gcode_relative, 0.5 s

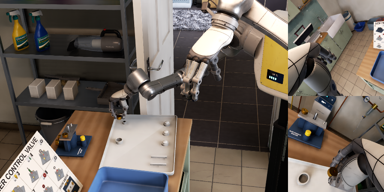R 384 -664 121, 0 0 -100, 32 -95 -1, 17, tips 15 32 134, 26 66 136, 6 64 135, -11 46 61. L 653 5 626, 0 0 -100, -100 0 0, 104, tips 9 10 133, 25 -112 135, 7 -113 135, -11 -113 131. Base. Camera 1355 527 1096, -60 -63 -50, -70 71 -5

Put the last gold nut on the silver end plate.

T1 G91 G1 X80.4 Y-68.4 Z27.3 A0.0 B0.2 C7.7 S2.4
T2 G91 G1 X-0.5 Y0.2 Z0.2
